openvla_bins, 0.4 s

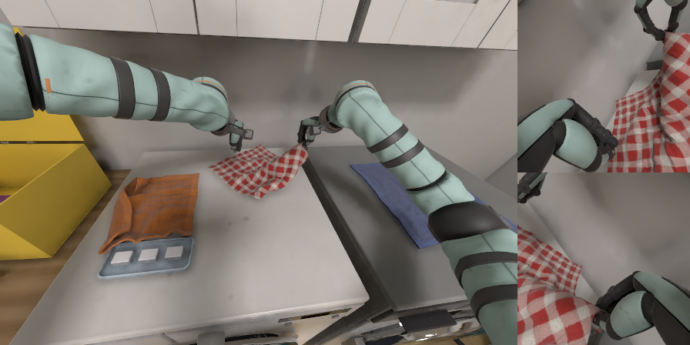R 138 -85 532, -9 67 74, -30 -72 62, 0, tips 11 38 102, 18 45 105, 4 45 104. L -63 -71 504, -1 67 74, -21 72 -66, 0, tips 9 -34 102, 18 -39 104, 3 -41 105. Base. Head -8 22. Camera 473, 4 -77 -63

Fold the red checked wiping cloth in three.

128 128 128 128 128 128 0 128 128 128 128 128 128 128 128 128 142 145 124 119 111 114 33 128 135 129 129 116 129 128 118 129 128 128 128 128 128
